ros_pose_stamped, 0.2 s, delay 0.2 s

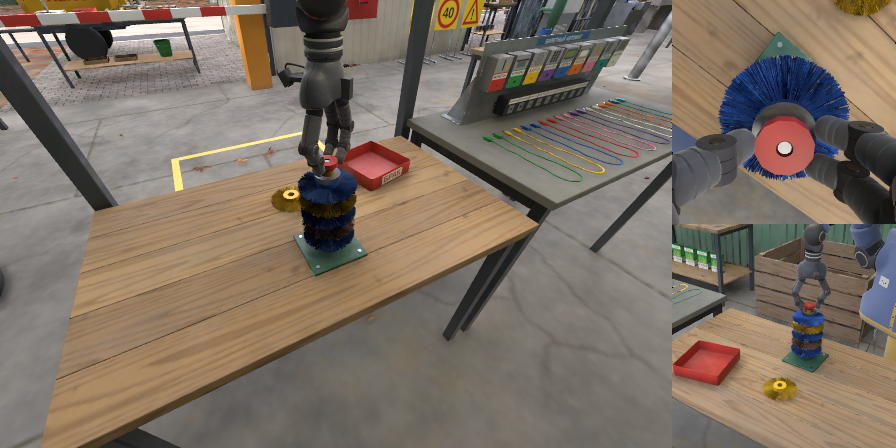R 629 -5 261, 0 0 -100, 87 -49 0, 39, tips 0 -32 176, 15 32 178, -15 28 177. Camera 137 -6 535, 73 -3 -68, -4 -100 0
pose: {position: {x: 0.6291, y: -0.0053, z: 0.2612}, orientation: {x: 0.863, y: 0.505, z: -0.001, w: 0.001}}
gripper: {position: 0.0391}
thumb: {thumb_x: 0.0000, thumb_y: -0.0320, thumb_z: 0.1764}
index: {index_x: 0.0152, index_y: 0.0315, index_z: 0.1778}
middle: {middle_x: -0.0152, middle_y: 0.0277, middle_z: 0.1773}

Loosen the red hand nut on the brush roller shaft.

pose: {position: {x: 0.6290, y: -0.0052, z: 0.2612}, orientation: {x: 0.863, y: 0.504, z: -0.001, w: 0.001}}
gripper: {position: 0.0479}
thumb: {thumb_x: 0.0000, thumb_y: -0.0362, thumb_z: 0.1764}
index: {index_x: 0.0152, index_y: 0.0343, index_z: 0.1777}
middle: {middle_x: -0.0152, middle_y: 0.0347, middle_z: 0.1784}
